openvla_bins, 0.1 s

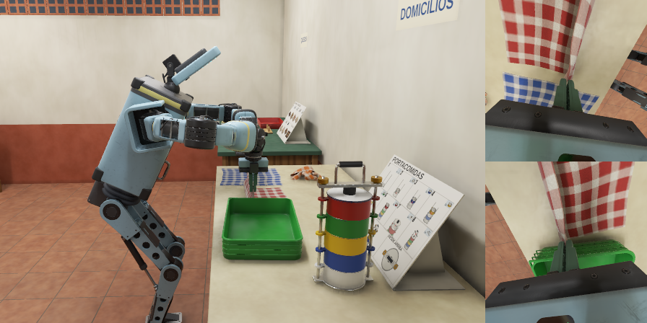R 40 106 1515, -1 97 26, 100 -1 7, 2. L 23 38 1769, 0 97 25, -100 2 -6, 2. Base. Camera 580, 0 -97 -25

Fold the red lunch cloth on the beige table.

137 129 129 128 128 128 0 137 129 129 128 128 128 0 128 128 128
